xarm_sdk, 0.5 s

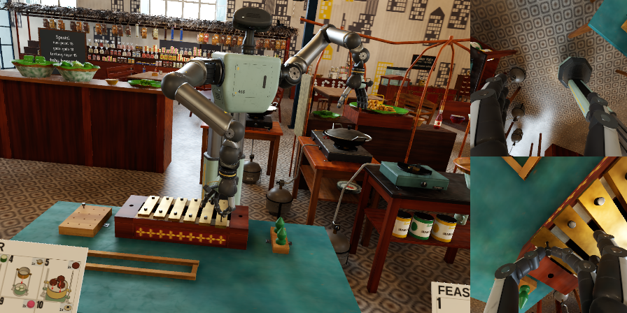R 546 -295 943, -7 -3 -100, -94 -35 7, 6, tips 0 -13 143, 23 78 145, 0 10 145, -23 77 145. L 314 464 1305, 0 0 -100, 0 -100 0, 126, tips 0 76 145, 23 -74 147, 0 -74 147, -23 -74 147. Base. Camera 1542 -759 1517, -85 43 -31, 42 90 9
right.set_servo_cartesian([545.8, -294.7, 942.8, 175.7, 0.0, -69.7])
right.set_gripper_position(37)
right.move_thumb(0.0, -13.3, 143.2)
right.move_index(23.0, 77.9, 144.9)
right.move_middle(0.0, 9.9, 144.7)
right.move_ring(-23.0, 77.3, 145.4)
left.set_servo_cartesian([313.6, 463.7, 1304.9, 179.9, 0.2, 0.0])
left.set_gripper_position(850)
left.move_thumb(0.0, 75.7, 144.9)
left.move_index(23.0, -74.1, 146.5)
left.move_middle(0.0, -74.1, 146.5)
left.move_ring(-23.0, -74.1, 146.5)
base.move(0.0, 0.0, 0.0)

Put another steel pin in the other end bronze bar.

right.set_servo_cartesian([545.3, -294.4, 934.8, 175.7, 0.0, -69.7])
right.set_gripper_position(0)
right.move_thumb(0.0, 12.6, 128.5)
right.move_index(23.0, 78.0, 144.8)
right.move_middle(0.0, -27.8, 118.9)
right.move_ring(-23.0, 77.2, 145.5)
left.set_servo_cartesian([313.5, 464.0, 1304.8, 180.0, 0.2, 0.0])
